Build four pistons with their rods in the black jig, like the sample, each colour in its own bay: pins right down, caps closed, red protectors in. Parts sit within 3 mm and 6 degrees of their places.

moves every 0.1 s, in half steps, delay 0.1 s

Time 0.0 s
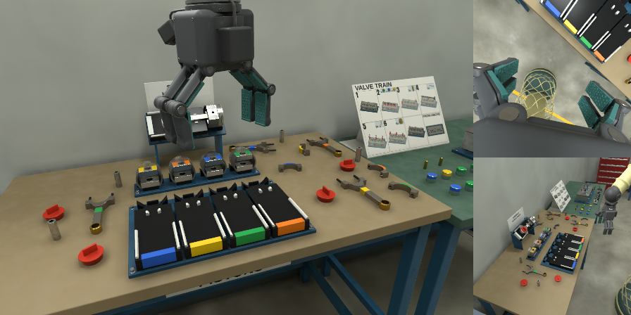C524 R494535347501600500577500564112e585406311

hold
B504500499
B513500497
B525500494
B537500491
B547499489
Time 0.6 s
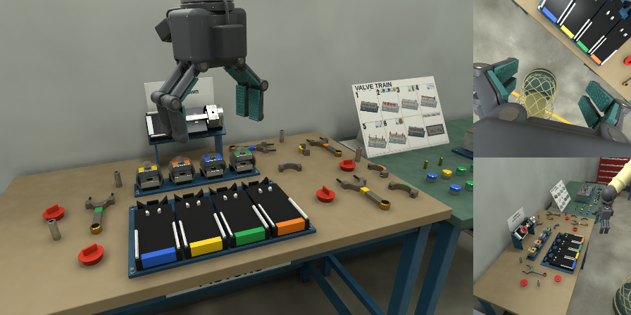C524 R490534356501600500578500563112e580406319

B554499487
B558499487
B560499486
B559499487
B555499488
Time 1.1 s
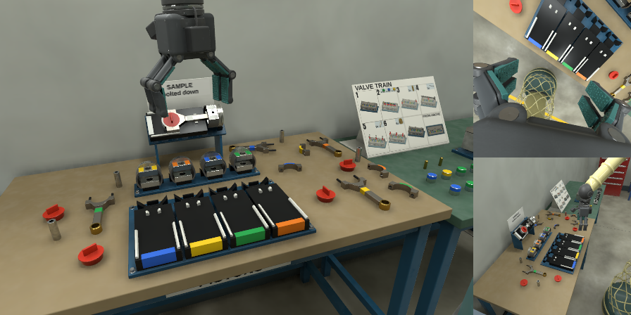C524 R477535386501600500581500558112e565406344

B547500490
B537500492
B526500493
B513500496
hold
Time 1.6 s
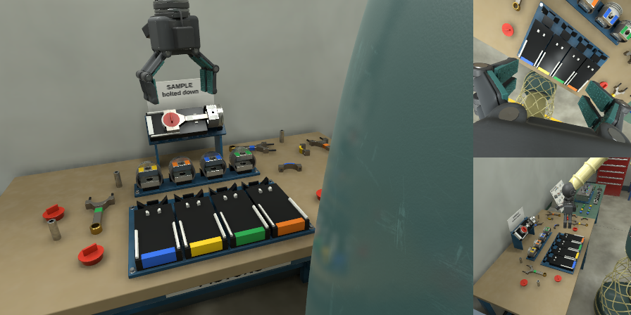C524 R471535403501600499583500556112e558406358

hold
hold
hold
hold
hold
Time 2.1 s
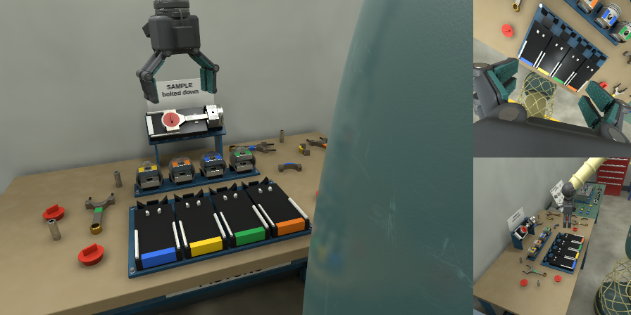C524 R471535403501600499583500556112e558406359

R491498511500500500477
R478504527500502500500
R462530549500506500500
R452554562500508500500
R447566569500508500500
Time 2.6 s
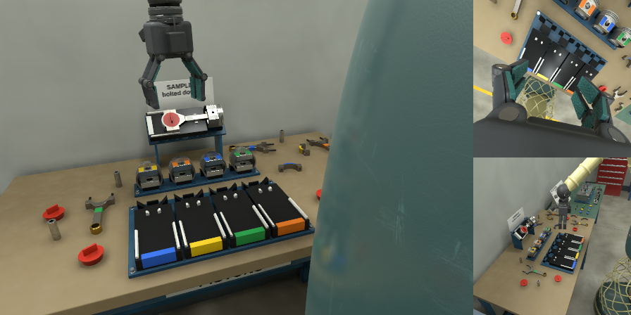C524 R464541413501600499585500553089e549412366

R447570569502510501500
R448572567502512501500
R448570567501512503500
R447572569501512503500
R448572572502514501500e442574549
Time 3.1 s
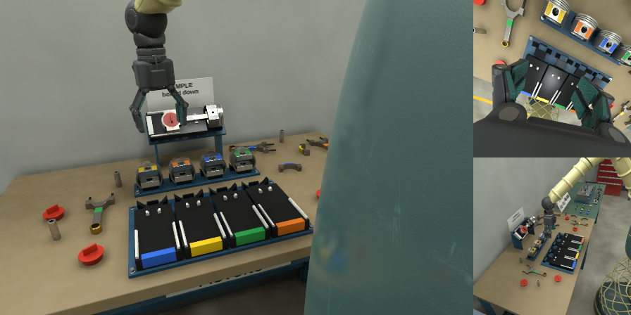C524 R449560431501600499590500544089e530430380

R447572569504514502500e445578548
R448572567504512502500e446580545
R450572568502510501500e450586542
R451572566501508503500
R456566558503508503500
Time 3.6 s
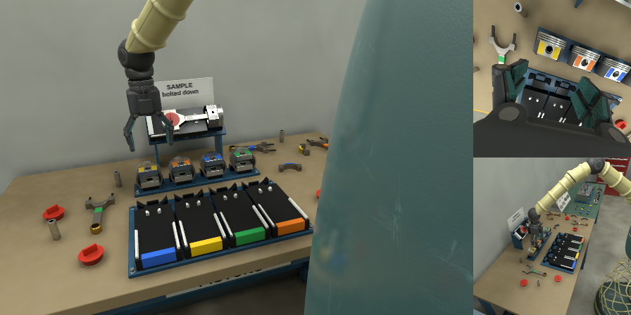C524 R434580450501600499594500534089e515454393

R466556544504506502500
R481536525
R492520510
R498506504
R500502500
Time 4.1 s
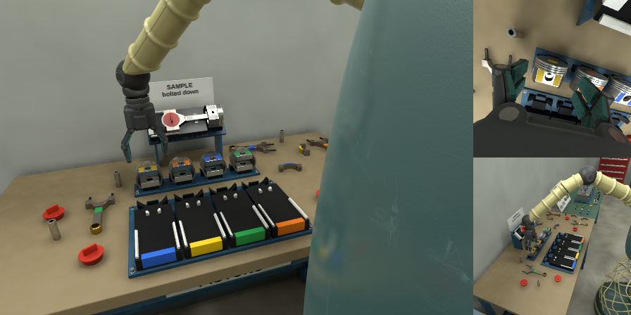C524 R429590456500600500595500531089e510465397

hold
hold
hold
R498524495
R495550491
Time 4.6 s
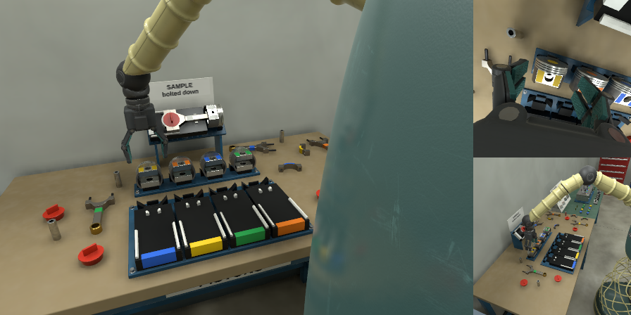C524 R429590456500600500595500531089e510464397

R494566493
R496564498
R501548498
R502526501
R502512501
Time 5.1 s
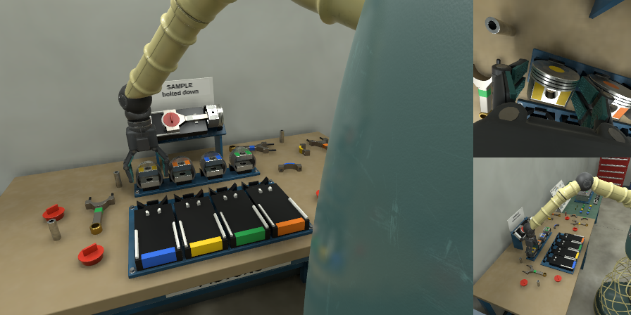C524 R429606455500600500595500531089e506474399

hold
hold
R500498500500500500479
hold
hold
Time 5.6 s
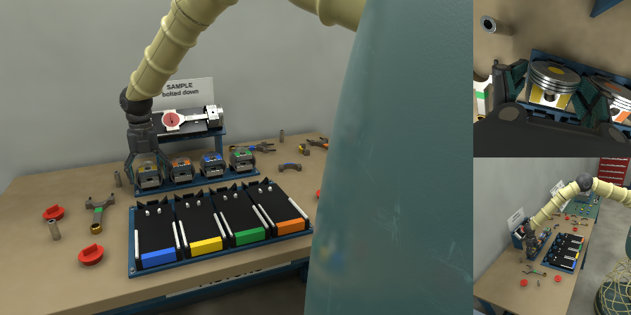C524 R429606455500600500595500531076e506474399

hold
hold
hold
R501474498
R501444498
R508416492
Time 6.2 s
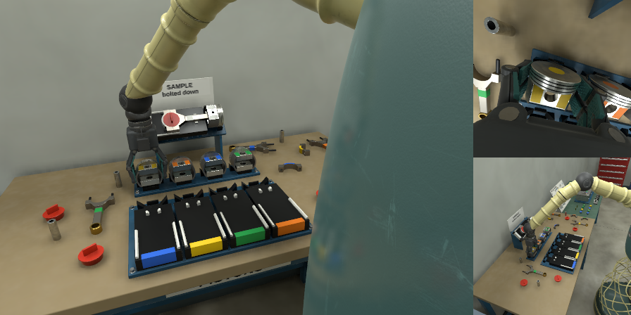C524 R429601455500600500595500531076e507471398

R518406484
R541420470
R562448455e548418479
R575484445
R581514443
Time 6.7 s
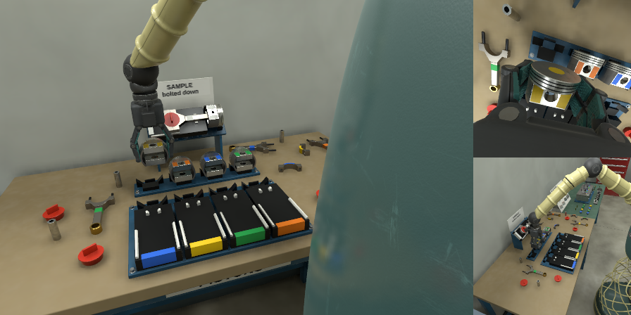C524 R439585447500600501595500532076e515453393

R579536442
R575542445
R568542453
R556538461
R532528476
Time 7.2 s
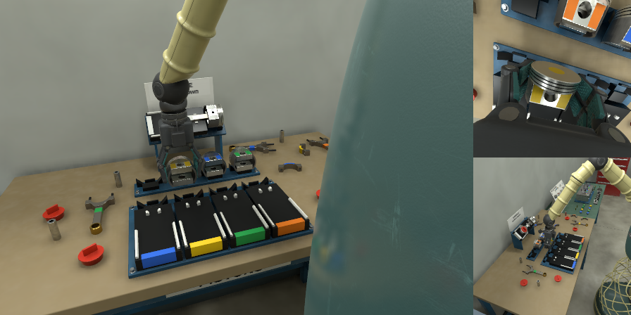C524 R461596432500600500595500531076e522443389

R511518489
R502508496
R500502500
hold
hold
R500508500
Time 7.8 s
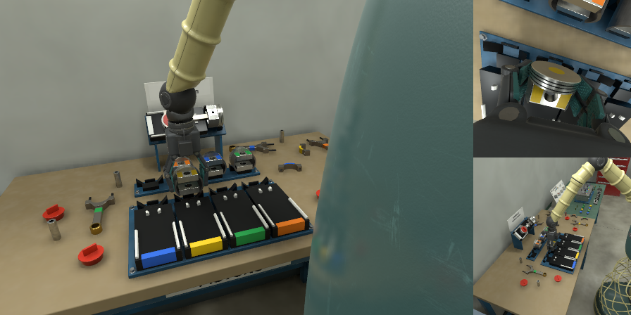C524 R463599431500600500595500531076e522444389

R501518503
R501526503
R500526500
R501518498
R501510498
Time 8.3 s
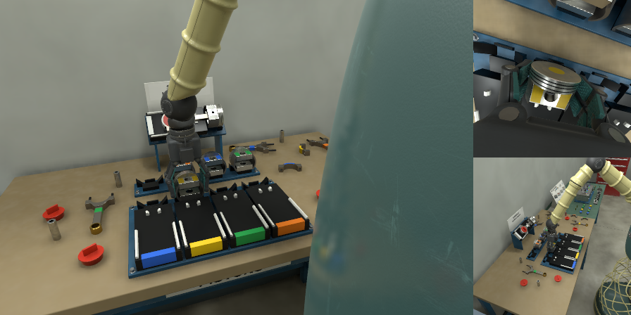C524 R463604431500600500595500531076e520447391

R501506498
R501504498500500500514
R501500498500500500513
hold
hold
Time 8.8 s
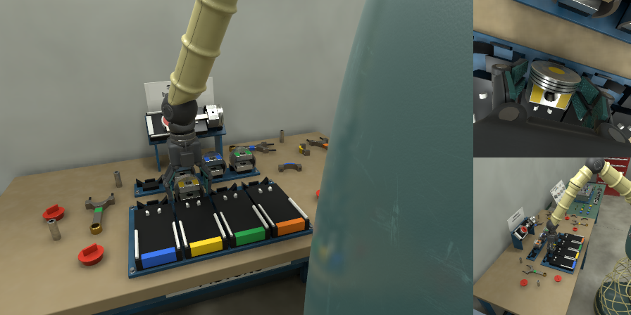C524 R463606431500600500595500531089e519448391

hold
R500500500
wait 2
R500470500
R498440504
R490426528
R480432557
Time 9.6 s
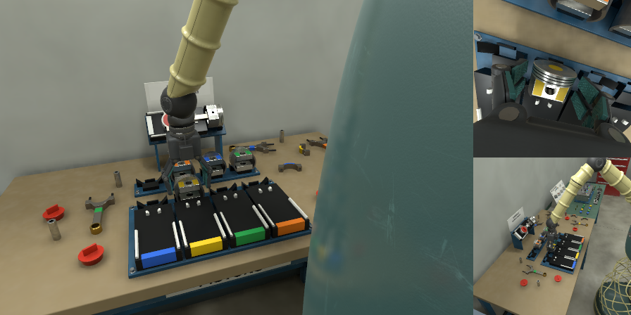C524 R463600431500600500595500531089e521444390

R471454590498502499500e521516537
R467478610
R468492608500502500500
R471498590
R481504555
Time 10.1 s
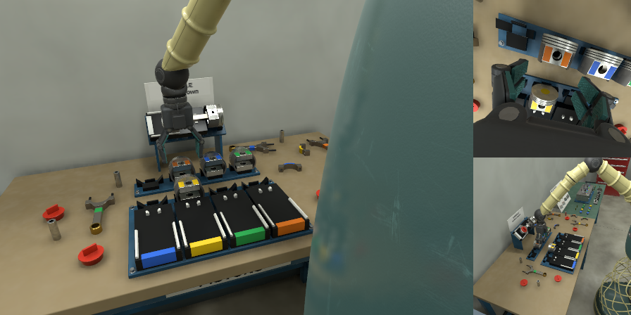C524 R454589457501600499595500530089e524453401

R492512525
R497510507
hold
hold
hold
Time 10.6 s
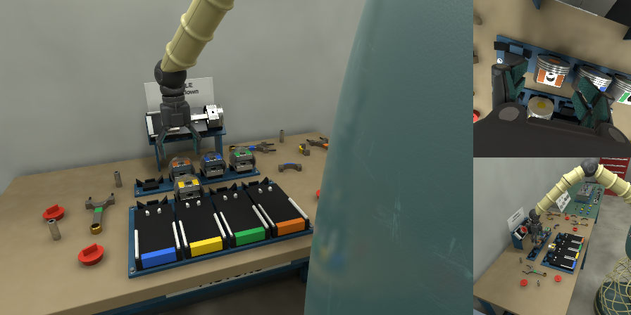C524 R453590463500600500595500530089e524456402

hold
R498524499
R499548497500498500500
R498564499
R499562502
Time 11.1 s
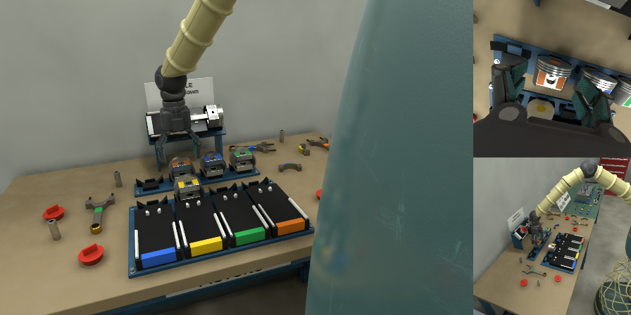C524 R452596463500600500595500531089e522459404

R501544498
R501524498
R501510498
hold
hold
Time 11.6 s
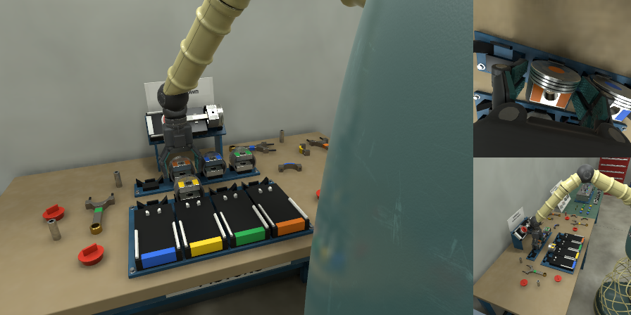C524 R452606463500600500595500531089e519465406

R500498500500500500479
hold
hold
hold
hold
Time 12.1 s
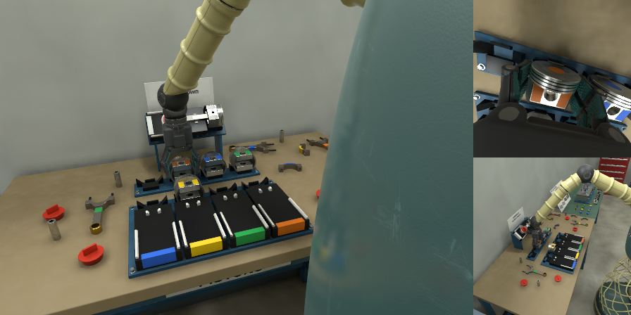C524 R452606463500600500595500531076e519465406

hold
R500474500
R500446500
R501416498
R506402496e532442481
R532414490
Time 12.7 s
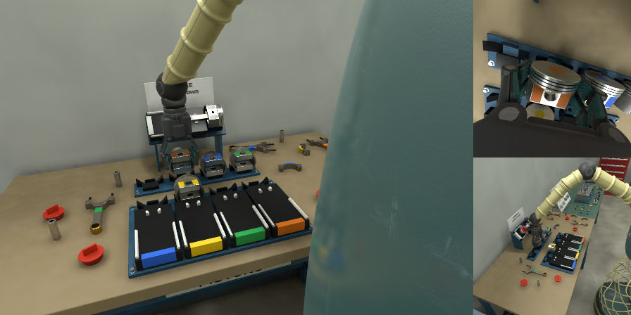C524 R452596463500600500595500531076e522459403

R562438481
R584468475
R596492473
R599508472
R599516472
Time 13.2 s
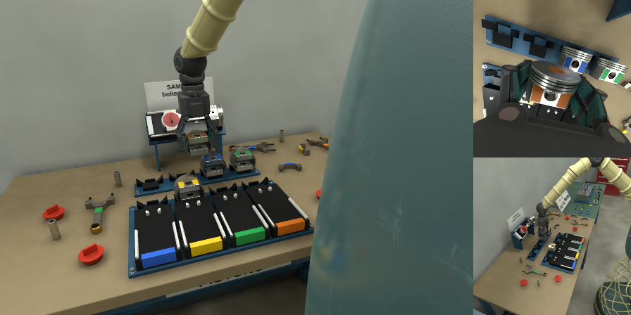C524 R470583458500600500595500531076e536442399

R597520471
R597522471
R596526473
R591530473
R577538476
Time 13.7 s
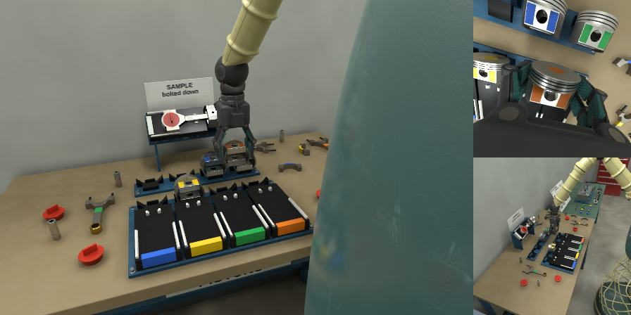C524 R497589451500600500595500531076e549434399

R559540484
R532532492
R510520496
R501508498
hold
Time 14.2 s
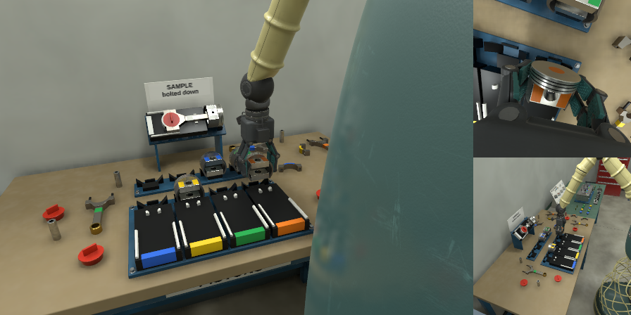C524 R511598447500600500595500531076e553436403

hold
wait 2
R498498499
R498496499
R498496499
hold
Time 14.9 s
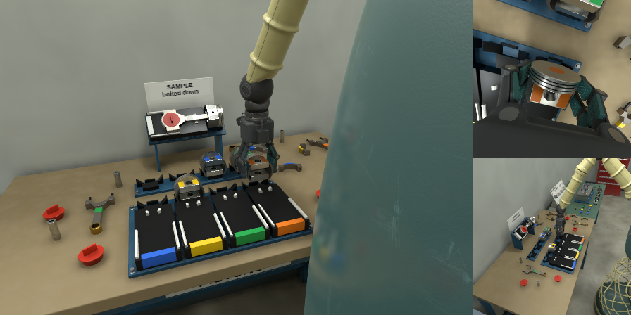C524 R511598447500600500595500531076e552436403

hold
R498510499
R499522497500498500500e496516514
R499526497e496518516
R500524500
R501518498
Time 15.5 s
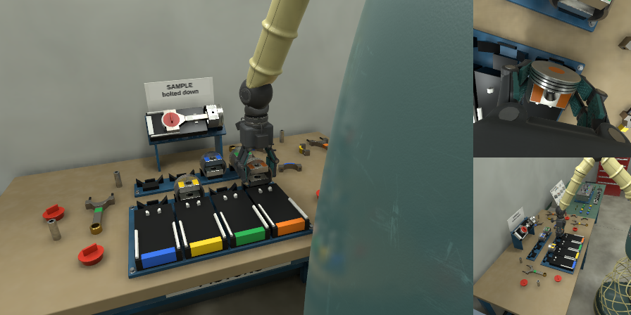C524 R510603447500600499595500532076e551440406

R502510496502500501500
R501506498
R501502498500500500514
R498500499500500500513
R498500499
